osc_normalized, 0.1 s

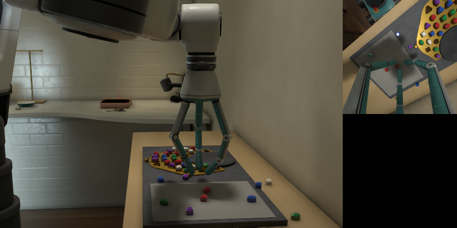R 483 -21 59, 0 0 -100, 84 54 0, 25, tips 0 -19 199, 16 9 200, -16 9 199. Base. Camera 468 -741 301, -6 98 -17, 100 6 0

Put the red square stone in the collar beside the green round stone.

[0.011, -0.084, -0.021, -0.004, -0.002, -0.002, 0.72, 0.000, 0.000, 0.000, 0.000, 0.000, 0.000, 0.000, 0.000, 0.000, 0.000, 0.000, 0.000]
